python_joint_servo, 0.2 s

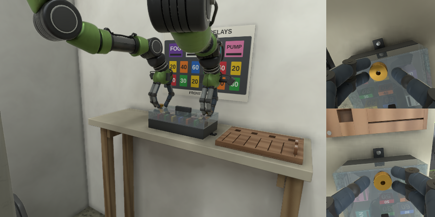R joints -14 14 73 -10 -52 -164, 596 -111 941, -7 0 -100, -100 -1 7, 29, tips 0 -24 145, 12 23 146, -12 23 146. L joints -12 14 73 7 -52 167, 596 106 941, -6 2 -100, 93 -36 -6, 30, tips 0 24 146, 12 -22 147, -12 -23 147. Torso joints 834. Base. Camera -151 -390 1118, 82 53 -22, 55 -84 1
right.servo_j([-0.236, 0.251, 1.276, -0.172, -0.912, -2.855])
right.gripper.move(0.029)
right.move_thumb(0.000, -0.024, 0.145)
right.move_index(0.012, 0.023, 0.146)
right.move_middle(-0.012, 0.023, 0.146)
left.servo_j([-0.203, 0.250, 1.277, 0.128, -0.899, 2.923])
left.gripper.move(0.030)
left.move_thumb(0.000, 0.024, 0.146)
left.move_index(0.012, -0.022, 0.147)
left.move_middle(-0.012, -0.023, 0.147)
torso.move(0.834)
base.move(0.000, 0.000, 0.000)

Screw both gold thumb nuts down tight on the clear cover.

right.servo_j([-0.236, 0.247, 1.282, -0.172, -0.915, -2.855])
right.move_thumb(0.000, -0.023, 0.146)
left.move_index(0.012, -0.022, 0.146)
